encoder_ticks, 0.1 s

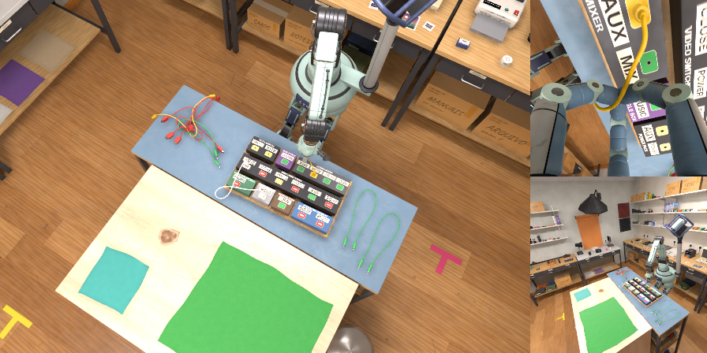R joints -21 12 117 -6 42 69, 373 144 94, 1 -2 -100, 72 -69 2, 0, tips 0 -6 132, 5 2 133, -5 2 133. Torso joints 255. Base. Camera 1095 351 1626, -34 -18 -92, -52 85 2
1806,2187,3383,1975,2528,2838,0,0,-6,132,5,2,133,-5,2,133,255,0,0,2048

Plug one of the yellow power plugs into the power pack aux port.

1803,2173,3399,1958,2518,2831,29,0,15,113,-23,-13,98,23,-13,99,255,0,0,2048
